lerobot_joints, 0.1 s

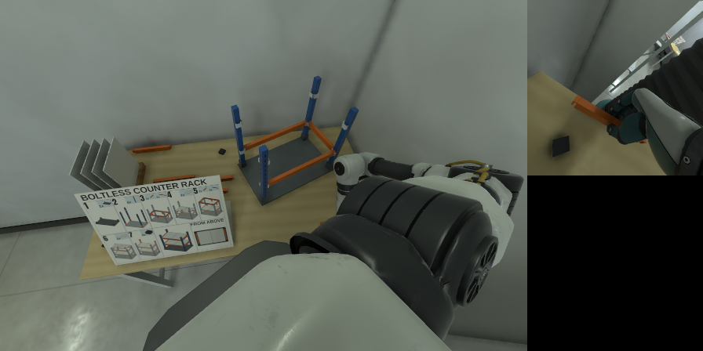R joints -34 61 79 -102 86 14, 81 -452 72, 0 0 -100, -87 50 0, 9, tips 15 35 124, 24 58 126, 6 59 125, -10 41 59, -21 38 54. Torso joints 461. Base. Head -38 57. Camera 43 -50 809, 42 -33 -84, -62 -78 0
{"j1.pos": -34.4, "j2.pos": 60.5, "j3.pos": 79.0, "j4.pos": -101.7, "j5.pos": 86.3, "j6.pos": 13.8, "grip.pos": 9, "thumb_x.pos": 14.5, "thumb_y.pos": 35.2, "thumb_z.pos": 124.4, "index_x.pos": 24.4, "index_y.pos": 58.5, "index_z.pos": 125.7, "middle_x.pos": 5.8, "middle_y.pos": 59.3, "middle_z.pos": 124.9, "ring_x.pos": -9.6, "ring_y.pos": 41.0, "ring_z.pos": 58.7, "little_x.pos": -20.5, "little_y.pos": 38.2, "little_z.pos": 54.4, "t1.pos": 461.0, "forward.pos": 0.0, "left.pos": 0.0, "turn_left.pos": 0.0, "pan.pos": -38.4, "tilt.pos": 57.2}

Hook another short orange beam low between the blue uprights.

{"j1.pos": -34.0, "j2.pos": 60.8, "j3.pos": 79.6, "j4.pos": -101.6, "j5.pos": 86.5, "j6.pos": 14.8, "grip.pos": 0, "thumb_x.pos": 17.7, "thumb_y.pos": 55.3, "thumb_z.pos": 117.1, "index_x.pos": 22.5, "index_y.pos": 49.0, "index_z.pos": 122.5, "middle_x.pos": 5.4, "middle_y.pos": 50.5, "middle_z.pos": 121.0, "ring_x.pos": -9.8, "ring_y.pos": 41.3, "ring_z.pos": 58.3, "little_x.pos": -20.0, "little_y.pos": 38.1, "little_z.pos": 54.6, "t1.pos": 461.0, "forward.pos": 0.0, "left.pos": 0.2, "turn_left.pos": 0.0, "pan.pos": -38.5, "tilt.pos": 57.1}
